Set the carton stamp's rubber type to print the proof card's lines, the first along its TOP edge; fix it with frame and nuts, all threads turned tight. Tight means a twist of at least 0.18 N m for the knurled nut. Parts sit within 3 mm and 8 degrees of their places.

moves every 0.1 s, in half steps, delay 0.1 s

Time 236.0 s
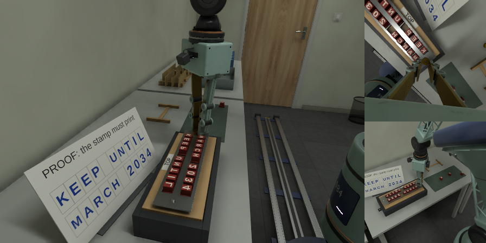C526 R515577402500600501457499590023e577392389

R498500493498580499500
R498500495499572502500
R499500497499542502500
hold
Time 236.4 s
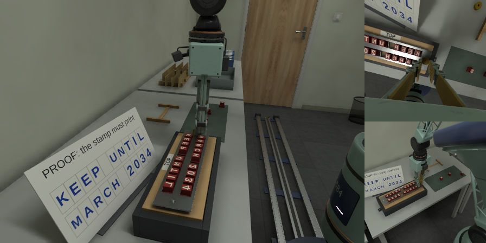C526 R515577401500600501512499599023e577392388

hold
R497500501500500500510
R497500501500500500504
hold
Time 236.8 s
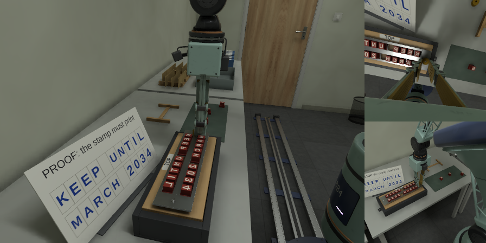C526 R515577401500600500514500599027e577392389

hold
hold
R502500501500478500500
R505500504500446500500
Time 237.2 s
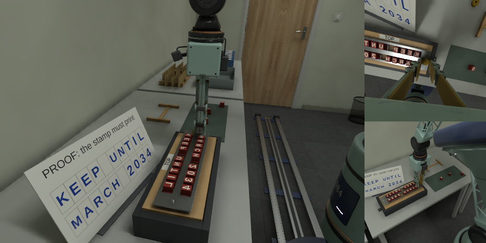C526 R515577401500600500512500599028e577393389

R503500508500426500500
R501498509500422500500
R499500508500422500500
R497500507500422500500
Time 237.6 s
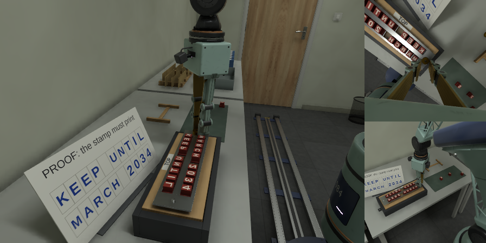C526 R516576402500600500459500591028e578392389

R493500508500422500500
R493500506500422500500
R492500505500422500500
R492500505499422502500
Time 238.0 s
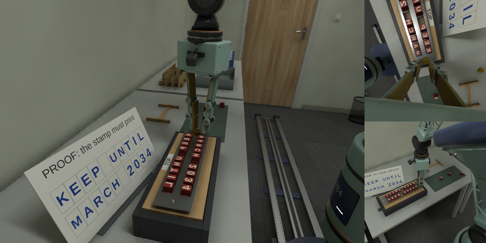C526 R514577404500600500414500552028e577393390

R492500503499420502500
R491500501502418501500
R491500496502418501500
R493500495500420500500
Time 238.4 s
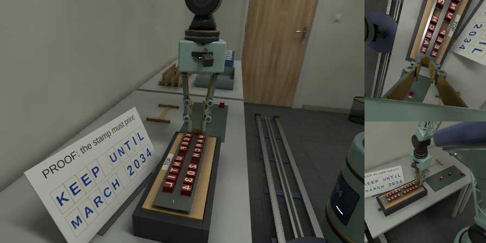C526 R512576404500600500400500492028e576393391

R495500496500436500492
R497502497500466500500
hold
hold
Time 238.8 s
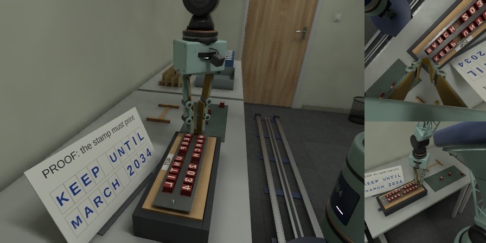C526 R512577403500600500411500455025e575394390

R500500500499518502500
R504500500499550502493
R506500500500576500504
R506502500500584500500
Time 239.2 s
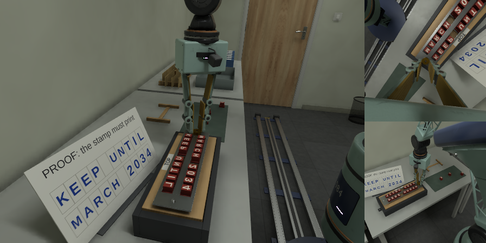C526 R512577404499600500402499478024e576393390

R505502498500582500500
R505502498500582500500
R503502497499582497500
R504502495498580499500
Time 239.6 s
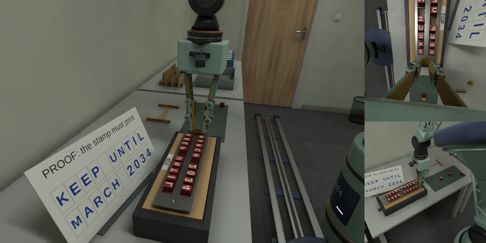C526 R514577403499600501408499539024e577393390

R502500494498580499500
R502500494500580500500
R500500494500580500500
R500500494500580500500
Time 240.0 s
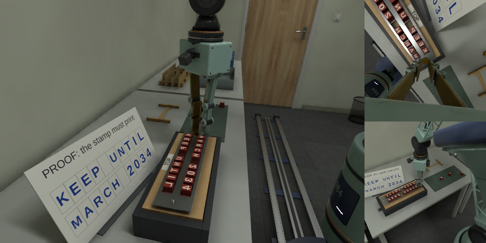C526 R515577402500600501446500584024e577393389

R500500494499580502500
R498500493497580501500
R500500496497570501500
R499500497498540499500
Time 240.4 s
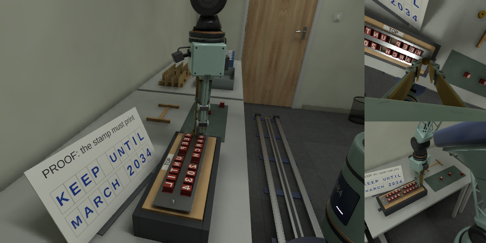C526 R515577401500600501502499600024e577392388

R500500500500514500500
R500500500
hold
R500500500500500500510
